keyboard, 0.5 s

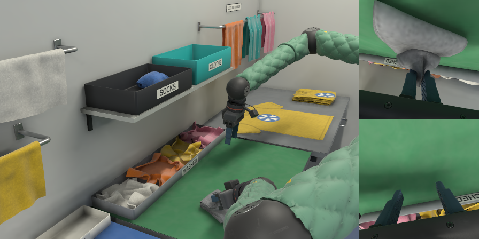R 199 581 1365, -8 100 5, -48 0 -88, 60. L 111 633 1012, -49 50 72, -83 0 -56, 10. Base. Camera 684, 0 34 94, 100 1 0

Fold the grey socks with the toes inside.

L> d1 r1 w2 x2
